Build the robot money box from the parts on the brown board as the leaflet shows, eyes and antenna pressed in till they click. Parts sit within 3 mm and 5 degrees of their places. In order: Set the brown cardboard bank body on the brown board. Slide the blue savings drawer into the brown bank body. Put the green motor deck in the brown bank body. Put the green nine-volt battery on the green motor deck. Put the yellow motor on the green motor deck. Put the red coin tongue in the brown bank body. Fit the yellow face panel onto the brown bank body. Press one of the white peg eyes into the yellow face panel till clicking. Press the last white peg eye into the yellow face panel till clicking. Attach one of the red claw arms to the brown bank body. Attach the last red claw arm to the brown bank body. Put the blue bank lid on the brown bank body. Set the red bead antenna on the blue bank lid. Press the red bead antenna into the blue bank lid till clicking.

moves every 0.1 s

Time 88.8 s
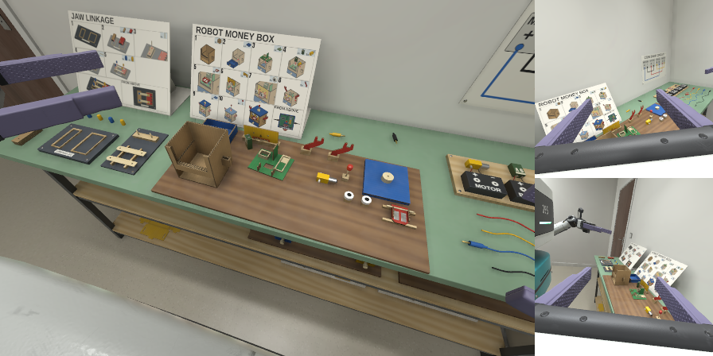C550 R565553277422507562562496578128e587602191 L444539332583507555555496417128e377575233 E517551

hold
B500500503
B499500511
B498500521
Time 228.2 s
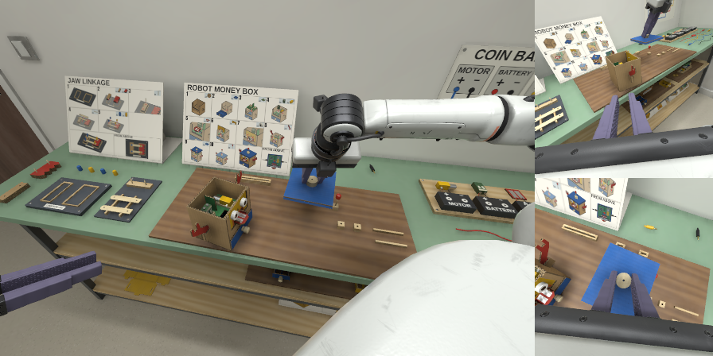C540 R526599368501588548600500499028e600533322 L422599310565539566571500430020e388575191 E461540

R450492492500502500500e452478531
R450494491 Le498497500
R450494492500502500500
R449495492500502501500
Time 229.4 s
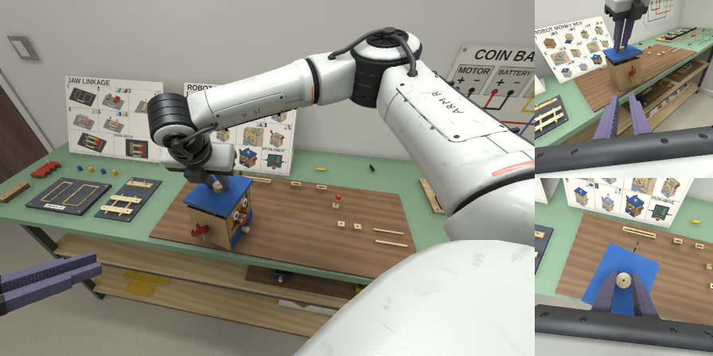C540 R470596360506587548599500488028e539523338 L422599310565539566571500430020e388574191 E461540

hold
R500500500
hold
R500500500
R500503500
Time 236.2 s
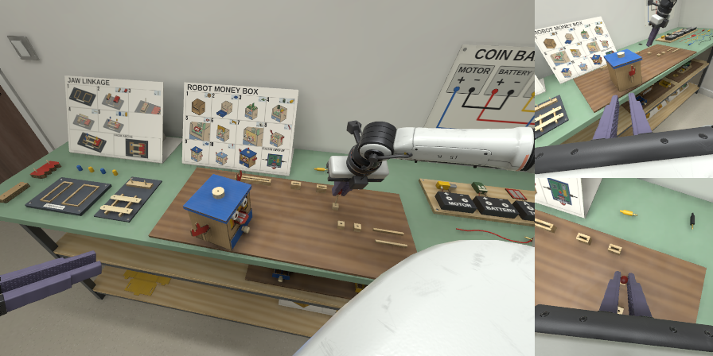C540 R553618377499590543600501499014e613540307 L422598310565539566571500430020e388574191 E461540

R481478496500491500500
R467475494500487500500
R458474492500486499500 L500500500
R454476490500486499500
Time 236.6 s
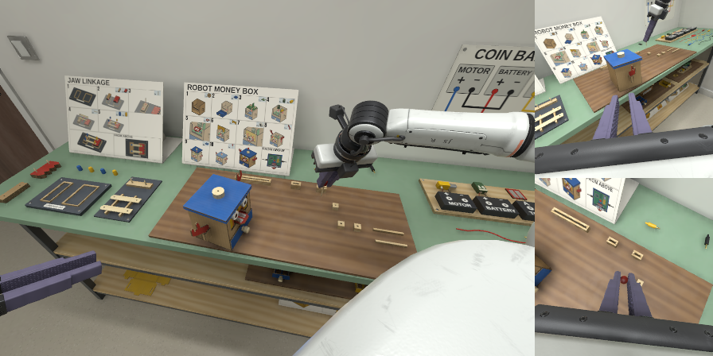C540 R537607374492590542598500518014e611538311 L422598310565539566571500430020e388574191 E461540

R452478490499486500500
R451479490499486500500e477487523
R450480490500487500500e474483523
R450481490500487501500e472482522
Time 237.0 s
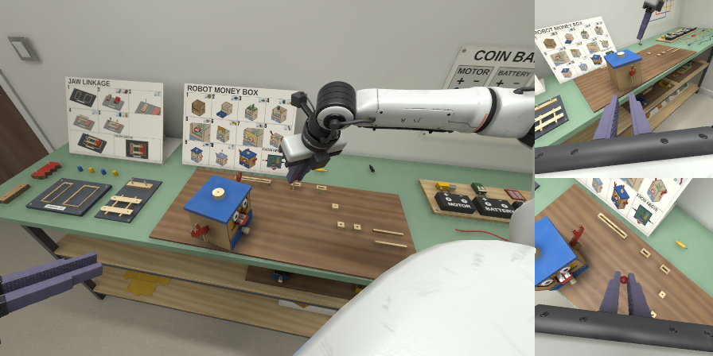C540 R515598369484591539592500538014e600533322 L422599310565539566571500430020e388574191 E461540

R450481489500486501500
R450482489500486500500
R450483489500486500500
R449484489500486500500
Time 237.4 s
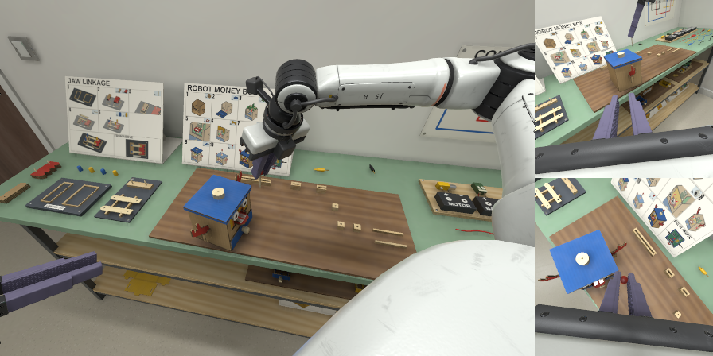C540 R493590365476591535582500558014e585526331 L422599310565539566571500430020e388574191 E461540

R450485489500486501500e463486513
R453487489500485501500e466485509
R461492491500486501500e471492507
R470498493500489500500e477498506
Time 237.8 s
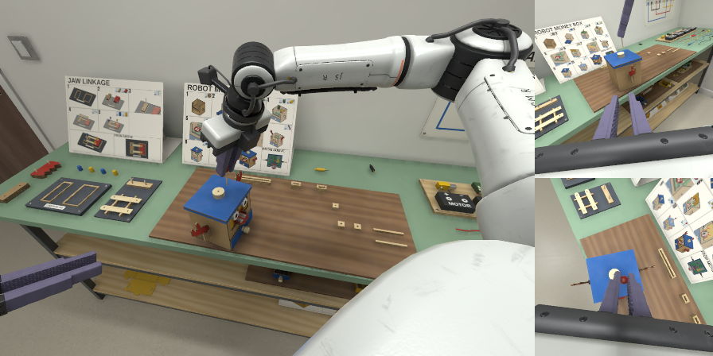C540 R473585360469591529568500573014e570520336 L422598310565539566571500430020e388574191 E461540

R480504495500491501500e486502504
R489506497500493501500e495501501
R496505499e499500500
R499501500500499500500e501501500
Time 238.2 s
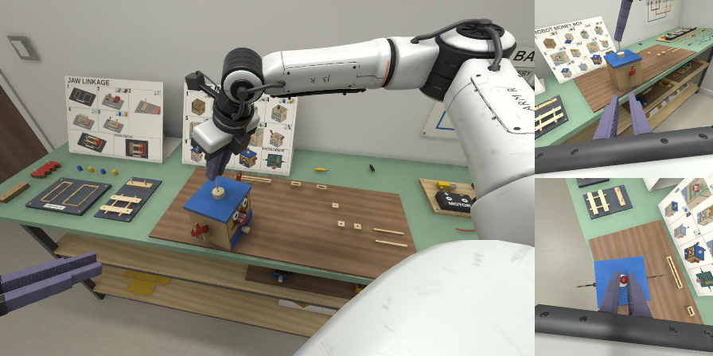C540 R469587359467591526562500579014e566520337 L422598310565539566571500430020e388574191 E461540

hold
hold
R500503500501500500500
R500505499502500499500
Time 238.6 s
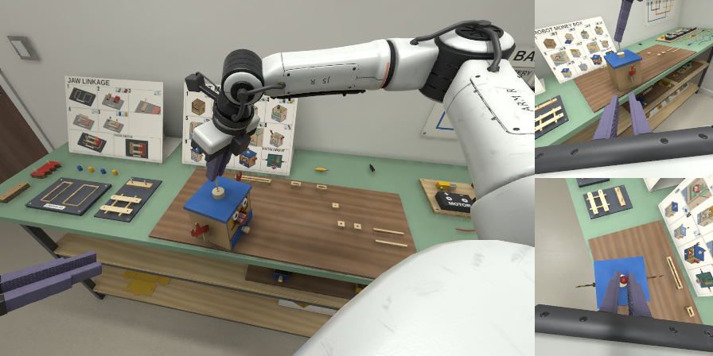C540 R469588359467590527561499579014e566521337 L422598310565539566571500430020e388574191 E461540

R500505499
R500505500
R500505500
R500504500
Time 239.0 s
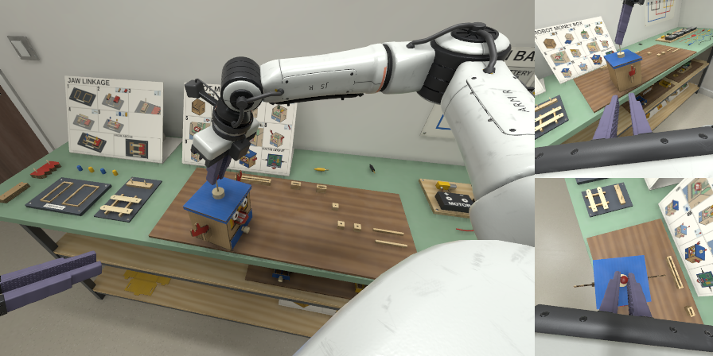C540 R469590359467591527561498579014e565521337 L422598310565539566571500430020e388574191 E461540

R500502500
hold
hold
R500503500
R500506500
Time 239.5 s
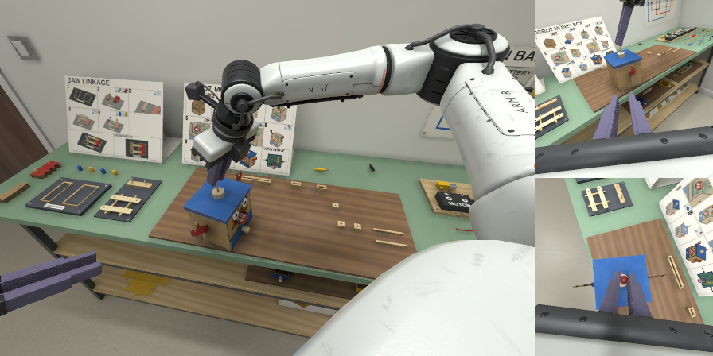C540 R469591359467590527561498579014e565522337 L422598310565539566571500430020e388574191 E461540

R500508501
R499508501
R500509500
R500510500
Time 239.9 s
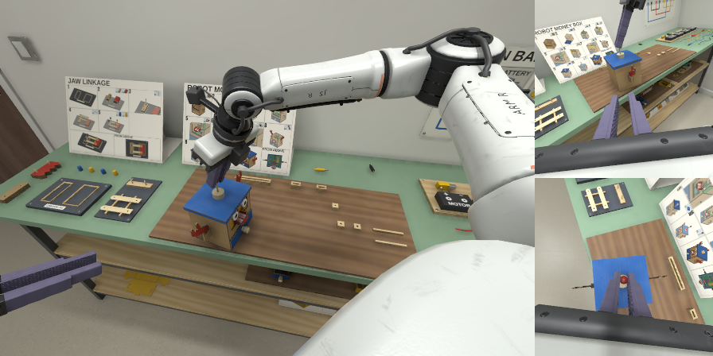C540 R468592360466590528561498579014e565523338 L422598310565539566571500430020e388574191 E461540

R500512501
R501513501
R502512500
R502509499
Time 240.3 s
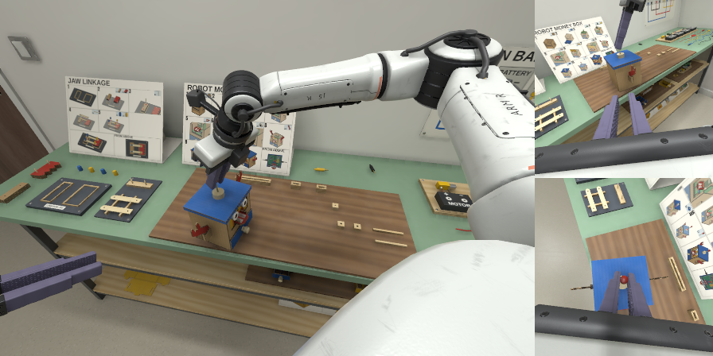C540 R468594360466590528561498579014e565523338 L422598310565539566571500430020e388574191 E461540

R502506499
R503502499
R503499499
R502497499
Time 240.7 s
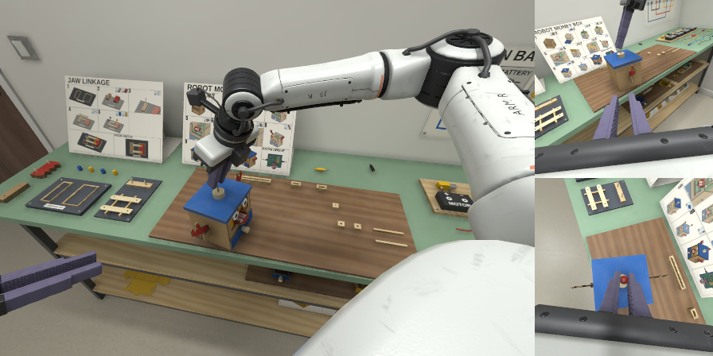C540 R469593359467590527561498579014e565523337 L422598310565539566571500430020e388574191 E461540

R501496499
R500495500
R500497500
hold
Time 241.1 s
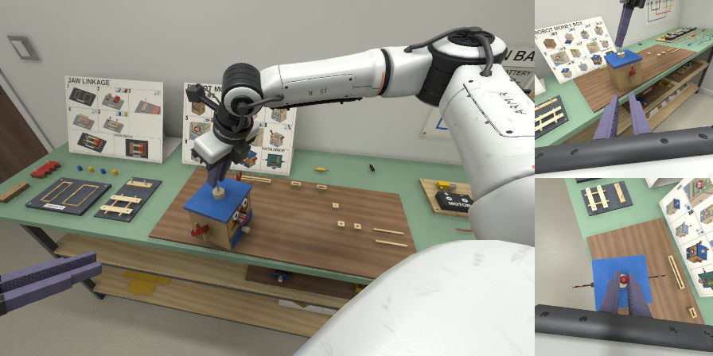C540 R469592359467590527561498579014e565522337 L422598310565539566571500430020e388574191 E461540

hold
R500493500
R500487500
R501489500
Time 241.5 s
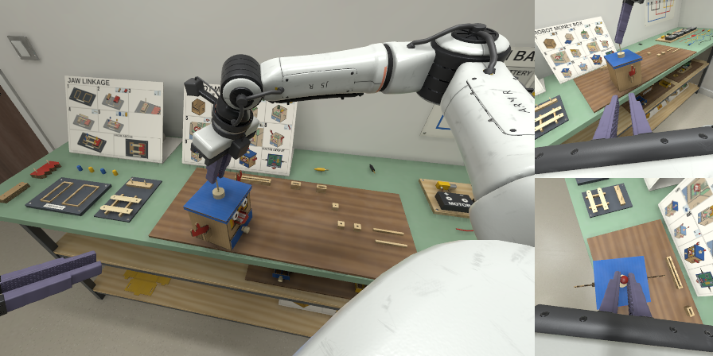C540 R469588359467590527561498579014e566521337 L422598310565539566571500430020e388574191 E461540

R500494500
hold
hold
hold
R500502500501500502500
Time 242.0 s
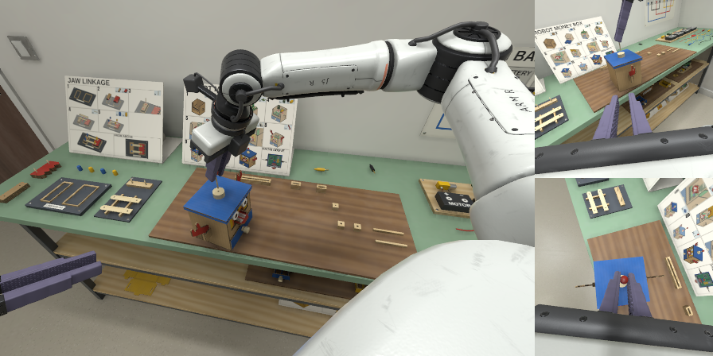C540 R469587359467590527561498579014e566521337 L422598310565539566571500430020e388574191 E461540

R501504499502500504500
R501505499
R500504500
R500505500
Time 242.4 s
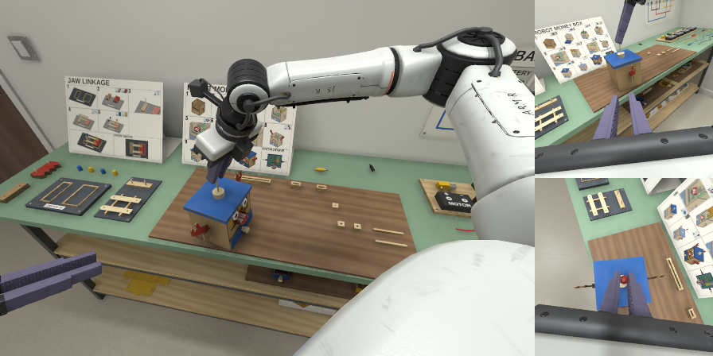C540 R469589359464589529562499579014e568522337 L422598310565539566571500430020e388574191 E461540

R500505500
hold
hold
hold
R500503500
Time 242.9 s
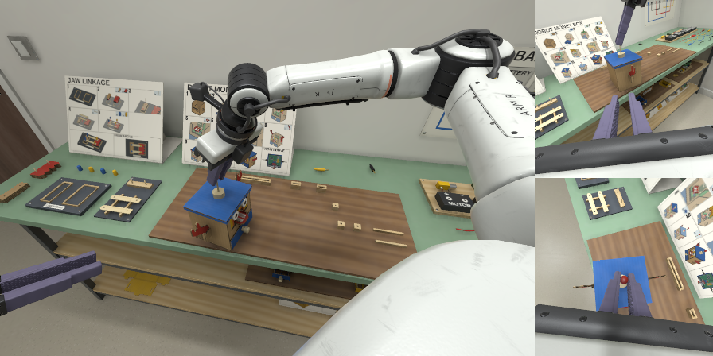C540 R469590359464589529562499579014e568523337 L422598310565539566571500430020e388574191 E461540

R500505500
R500505500
R500503500500500500510
R500502500500500500508
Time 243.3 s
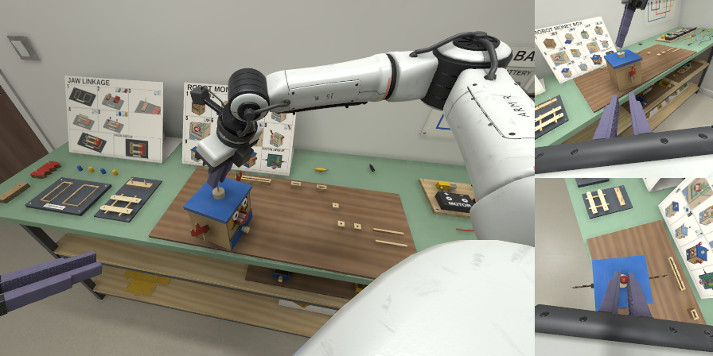C540 R469592359464589529562499579014e568524337 L422598310565539566571500430020e388574191 E461540

hold
hold
R500499500500501499500
R501497500496501495500e489492501
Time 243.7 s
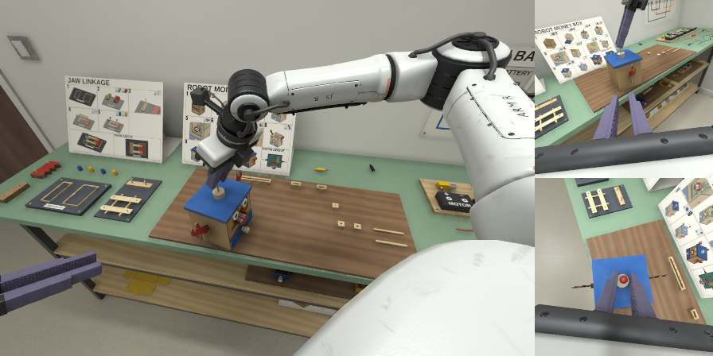C540 R469592359465589529562499578022e567524337 L422598310565539566571500430020e388574191 E461540

R501493499492500491500
R501492499491500488500
R502492498491500488500
R502491498491500488500
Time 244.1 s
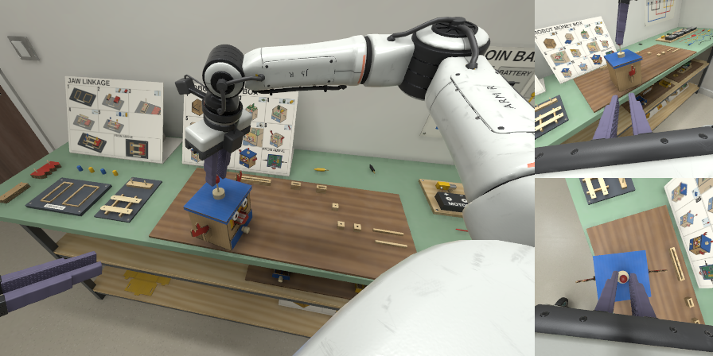C540 R470589358480597517562499579022e558519338 L422599310565539566571500430020e388574191 E461540

R502491499492500489500
R501495499495500493500
hold
R500500500
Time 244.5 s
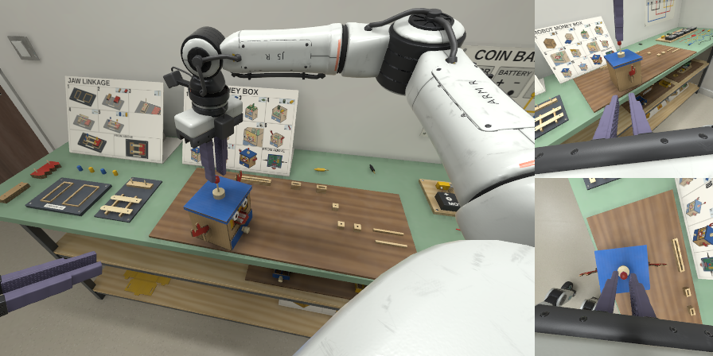C540 R470587358491599509562499579022e550518338 L422599310565539566571500430020e388574191 E461540

R500500500500500500478
hold
hold
hold
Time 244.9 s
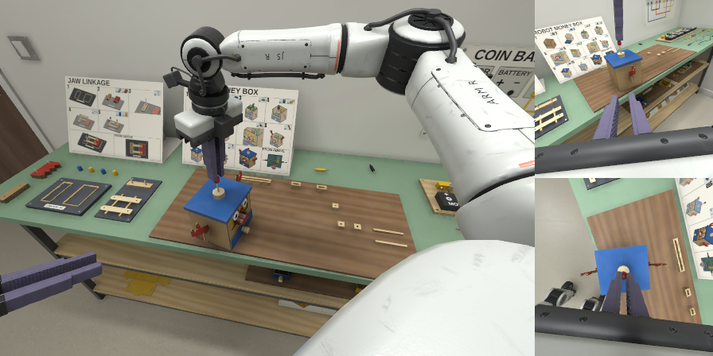C540 R470587358491599509562499579000e550518338 L422599310565539566571500430020e388574191 E461540

hold
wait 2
R500502500
R500504500
R500506501
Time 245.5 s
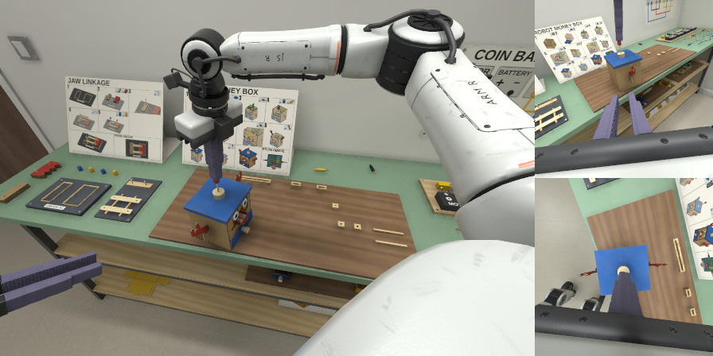C540 R470588358491599509562499579000e550518338 L422599310565539566571500430020e388574191 E461540

R500507501
R500509500500500500500
R501511500
R501514500
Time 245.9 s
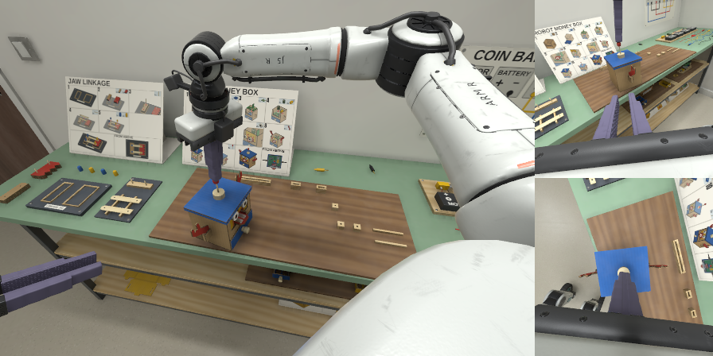C540 R469588358489599510562499579000e550519338 L422599310565539566571500430020e388574191 E461540

R501517500
hold
hold
R502512500
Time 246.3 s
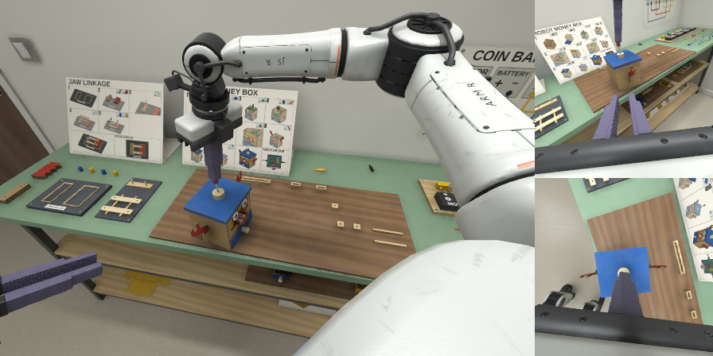C540 R469588359489599510562499579000e550519339 L422599310565539566571500430020e387574192 E461540

R503507500
R502502500
R502497500499500499526
hold
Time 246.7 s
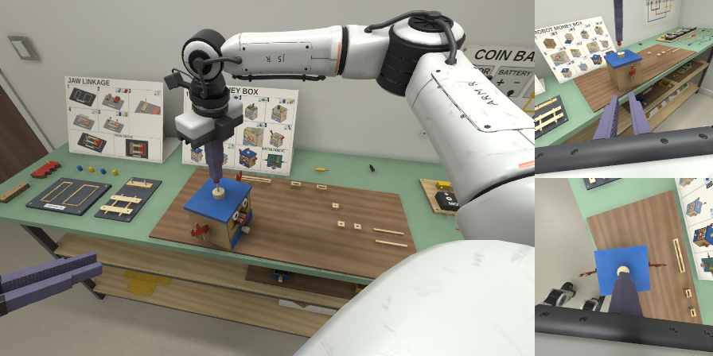C540 R470587358490599509562499579000e550518338 L422599310565539566571500430020e388574191 E461540

R500498500
hold
hold
hold
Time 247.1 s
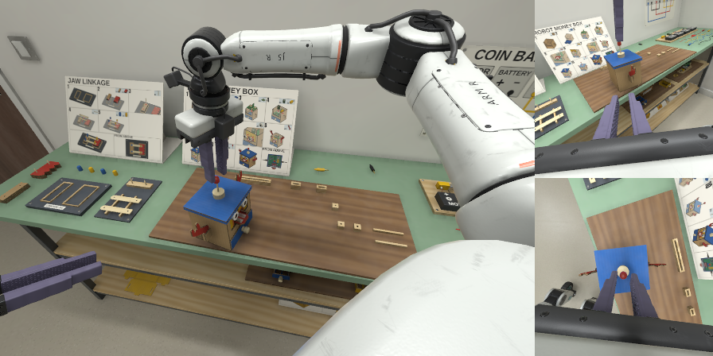C540 R470587358490599509562499579026e550518338 L422598310565539566571500430020e388574191 E461540

hold
R499504500
R499509500
R499512501
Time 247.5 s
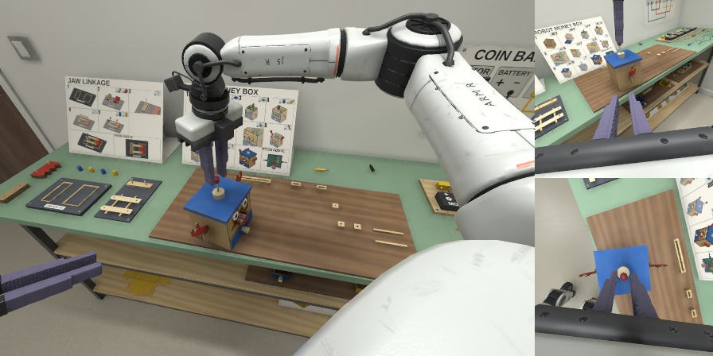C540 R470590358490599509562499579026e550519338 L422599310565539566571500430020e388574191 E461540

R499511501
hold
R500502500
R500500500500500500474
hold
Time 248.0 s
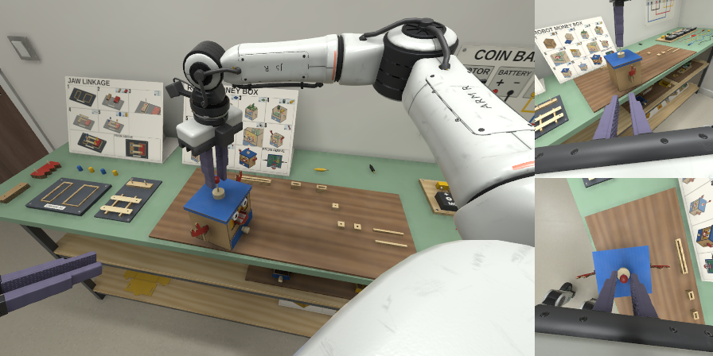C540 R470592358491599509562499579026e550520338 L422599310565539566571500430020e388574191 E461540

R500500500
hold
hold
R500499500
R500497500e501496499
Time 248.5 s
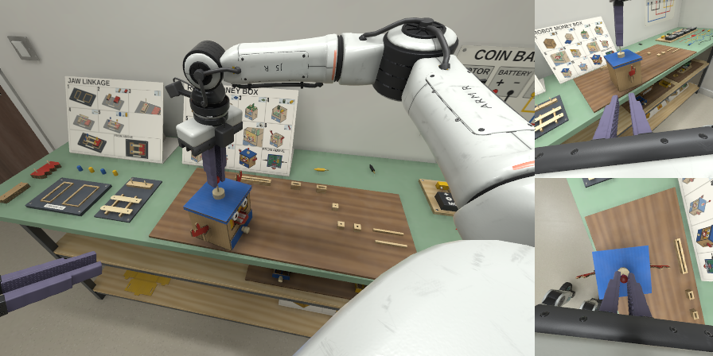C540 R470592358491599509562499579014e550520338 L422599310565539566571500430020e388574191 E461540

Re500495499
hold
hold
hold
R500501500
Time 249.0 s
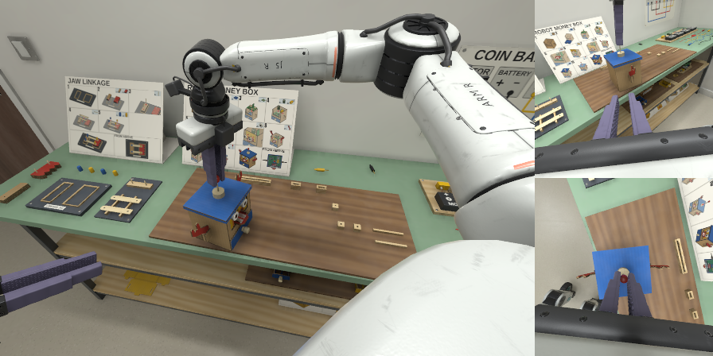C540 R470591358490599509562499579014e550519338 L422599310565539566571500430020e388574191 E461540

R500503500500500500516
hold
hold
hold
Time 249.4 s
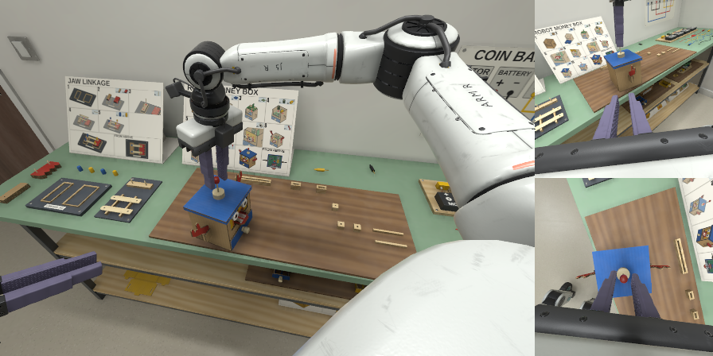C540 R470592358491599509562499579030e550519338 L422599310565539566571500430020e388574191 E461540

hold
hold
R500492500 L496498496
R501482500501500501500 L492495492
R502474497503500503500 L489493488
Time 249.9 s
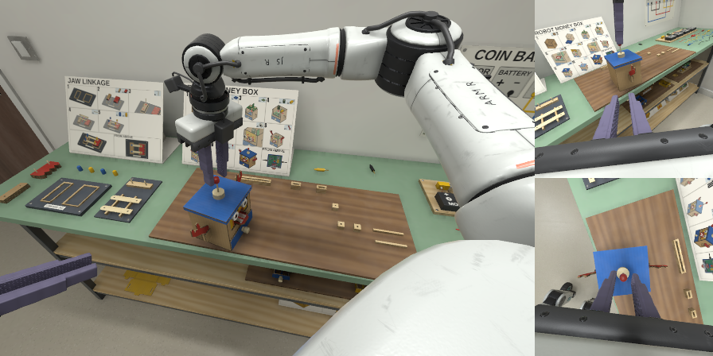C540 R470588358490599509562499579030e550518338 L420598308565539566571500430020e387573189 E461540

R505469494504500506500 L488493487
R510466487507500509500 L488492487
R515466480510500512500 L489492488
R516472479510500514500 L490493489
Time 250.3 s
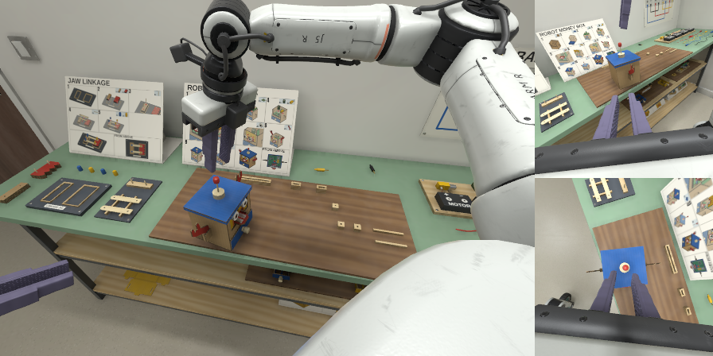C540 R474573353476595521562498579030e565514335 L415594303565539566571500430020e386571184 E461540

R515480481509500513500 L492495491
R510493488507500509500 L495498495
R504503494504500505500
hold
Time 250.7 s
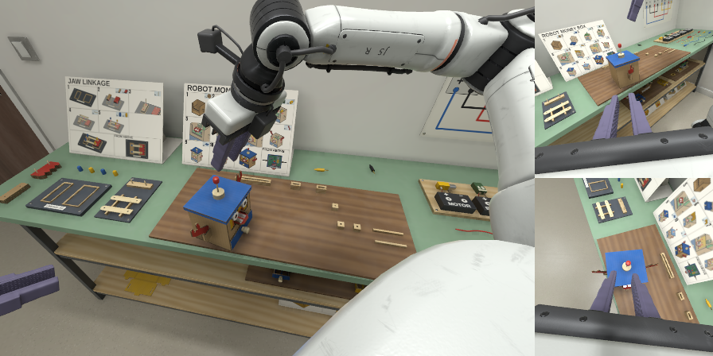C540 R478569347462587531562499578030e578517332 L412593300565539566571500430020e386570182 E461540

hold
R500500500500499500500
hold
hold
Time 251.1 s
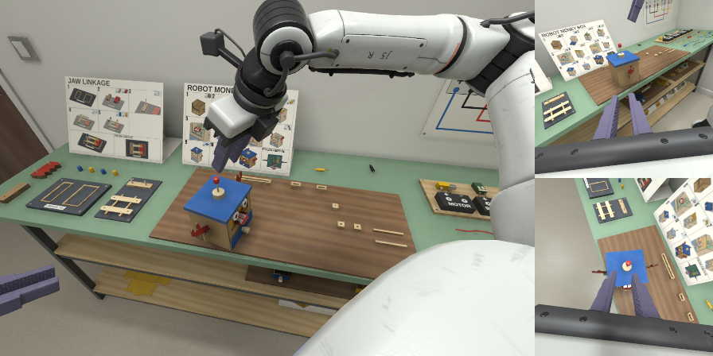C540 R479569347462587531562499579030e579517332 L412593300565539566571500430020e386570182 E461540

hold
hold
hold
hold
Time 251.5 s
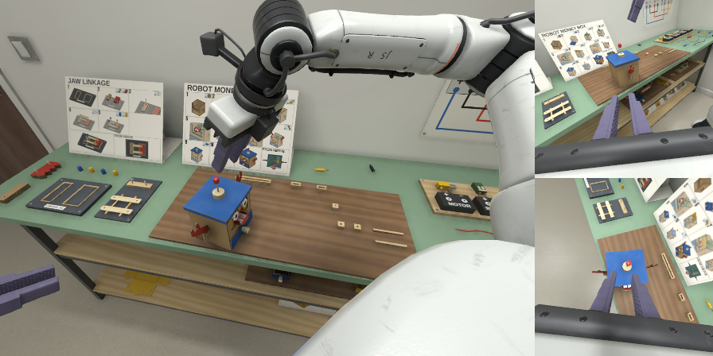C540 R479569347462587531562499579030e579517332 L412593300565539566571500430020e386570182 E461540

hold
hold
hold
hold
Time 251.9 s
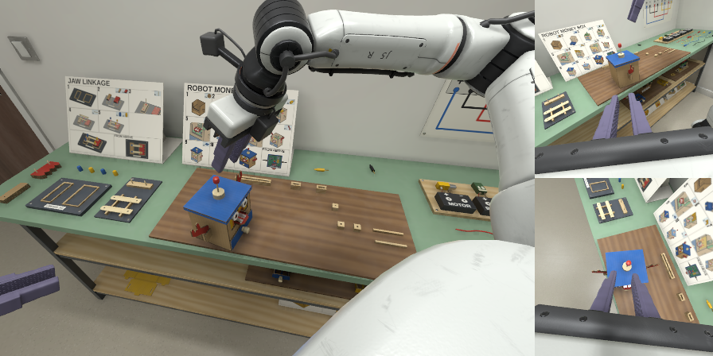C540 R479569347462587531562499579030e579517332 L412593300565539566571500430020e386570182 E461540

done
